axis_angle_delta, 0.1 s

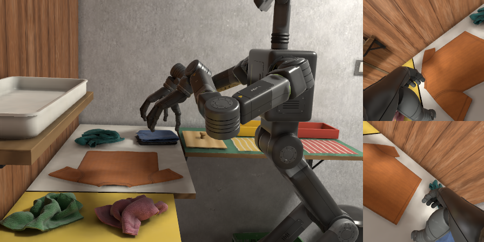R 443 -220 956, -1 0 -100, 100 1 -1, 70, tips 15 4 124, 21 89 126, 4 90 125, -12 90 122, -27 93 108. L 417 98 988, 0 0 -100, -100 -6 0, 70, tips 15 -4 124, 21 -89 126, 4 -90 125, -12 -90 122, -27 -93 108. Base. Camera 490 1388 1283, -10 -97 -20, -99 9 5

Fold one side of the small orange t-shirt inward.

right position: 0.2 0.3 -1.2; gripper: 5.0; thumb: 0.0 1.3 0.0; index: 0.0 -1.1 0.0; middle: 0.0 -1.2 0.0; ring: 0.0 -1.2 0.0; little: 0.0 -1.2 0.1
left position: -0.4 -0.4 -1.5; rotation: 0.02 0.03 1.00 2.0; gripper: 5.0; thumb: 0.0 -1.3 0.0; index: 0.0 1.1 0.0; middle: 0.0 1.2 0.0; ring: 0.0 1.2 0.0; little: 0.0 1.2 0.1
